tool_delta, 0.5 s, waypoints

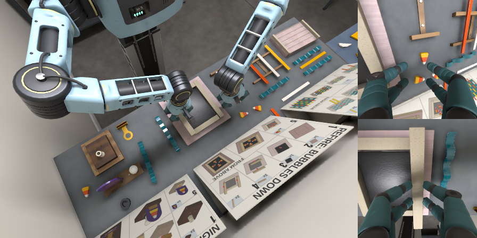R -6 664 246, 0 100 0, -83 0 -55, 16, tips 19 -15 130, 19 17 131, -19 17 131, -19 -15 130. L 220 664 310, 34 93 16, 84 -38 39, 35, tips 18 25 131, 19 -26 131, -19 -26 131, -19 26 131. Base. Camera 739, -1 95 31, 100 1 0

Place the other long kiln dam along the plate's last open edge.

R502502529501500501485t500514494i500476489m500479491r500521490 L500500500500500500499i500500500m500500500r500501500 B500500500
